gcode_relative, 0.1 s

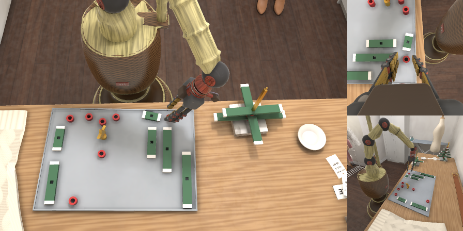R 463 222 78, 1 -45 -89, -100 0 -1, 43. Base. Camera 955 174 1080, -43 5 -90, 3 100 4

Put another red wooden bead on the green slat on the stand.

G91 G1 X-0.6 Y-1.2 Z-3.8
